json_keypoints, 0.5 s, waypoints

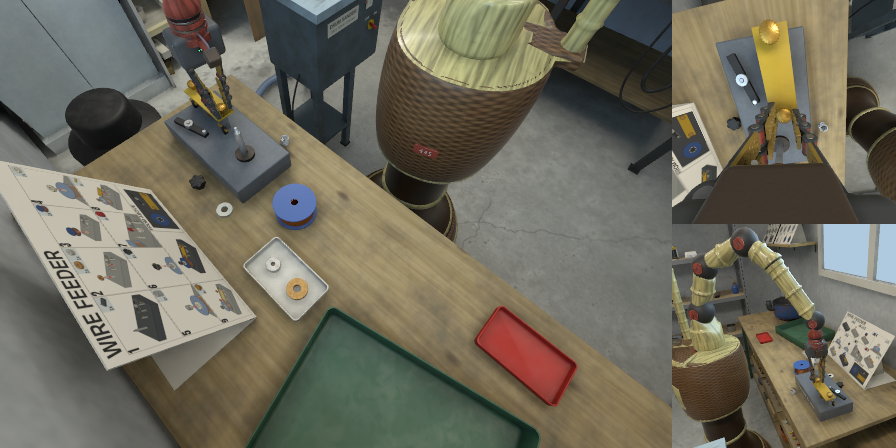R 343 -475 894, 0 -1 -100, -90 43 -1, 23. Camera 748 3 1438, -40 -17 -90, -43 90 2
{"arm": {"points": [342.4, -473.6, 1013.9, 362.1, -483.7, 894.0, 323.6, -465.5, 893.7]}}

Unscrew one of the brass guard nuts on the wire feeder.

{"arm": {"points": [342.5, -473.7, 1015.1, 354.8, -463.0, 895.1, 331.0, -486.8, 895.2]}}
